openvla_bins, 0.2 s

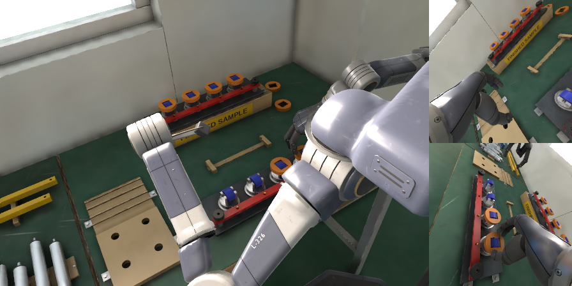R 257 13 958, 8 73 68, -100 7 4, 42, tips 15 20 125, 23 77 126, 6 77 125, -10 40 66, -21 39 59. L -114 63 844, 9 73 67, 26 64 -73, 66, tips 15 -6 125, 24 -87 126, 6 -88 125, -10 -40 66, -22 -39 60. Base. Camera 760, -8 -73 -68

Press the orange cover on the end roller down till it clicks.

128 128 128 128 128 128 95 128 132 127 128 127 128 128 126 128 128 128 127 128 128 128 128 128 128 128 128 128 176 128 128 128 128 128 128 128 128 128 128 128 128 128 128 128 128 128 128
